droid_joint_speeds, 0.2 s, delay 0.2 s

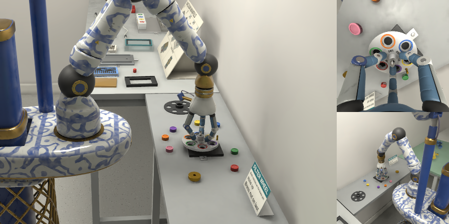R joints -14 26 -17 118 12 38 -27, 460 -7 49, 0 0 -100, 96 26 0, 34, tips 0 -25 146, 21 12 147, -22 13 147. Torso joints 544. Base. Camera 161 -1380 817, 12 89 -44, 99 -12 4

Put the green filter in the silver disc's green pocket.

[-0.02, -0.17, -0.03, -0.12, -0.11, 0.27, 0.00, 0.76, 0.000, 0.000, 0.000, 0.005, -0.001, 0.000, 0.000, 0.000, 0.000, 0.000, 0.000, 0.000, 0.00]
